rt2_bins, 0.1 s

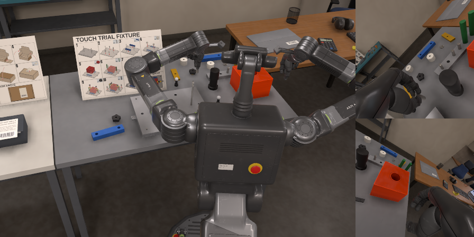R 456 -254 214, 0 0 -100, 100 0 0, 30, tips 15 25 124, 23 69 125, 6 69 125, -10 40 67, -21 39 59. L 603 127 141, 1 0 -100, -100 -7 -1, 4, tips 16 -37 124, 24 -55 125, 6 -56 126, -10 -42 56, -22 -42 51. Base. Camera -845 213 1084, 74 0 -67, 3 -100 4

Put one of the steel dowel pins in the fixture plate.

0 128 128 128 128 128 128 176 128 128 128 128 128 128 128 128 128 128 128 128 128 128 128 115 143 123 128 128 128 255 128 128 128 128 128 128 128 128 128 128 128 128 128 128 128 128 128 128
